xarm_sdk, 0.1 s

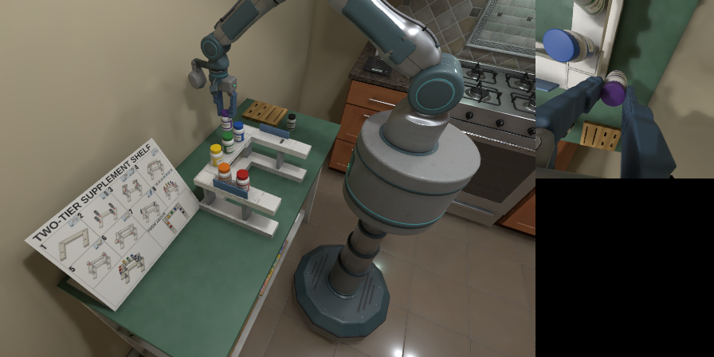R 680 52 232, 0 0 -100, 100 5 0, 34. Base. Camera 124 814 844, 29 -63 -72, -89 -45 4
arm.set_servo_cartesian([680.4, 51.9, 231.7, 179.9, 0.1, 92.9])
arm.set_gripper_position(320)
base.move(0.0, 0.0, 0.0)

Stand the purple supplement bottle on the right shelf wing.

arm.set_servo_cartesian([648.3, 37.2, 269.6, 180.2, 0.1, 96.0])
arm.set_gripper_position(227)
base.move(0.0, -0.2, 0.0)
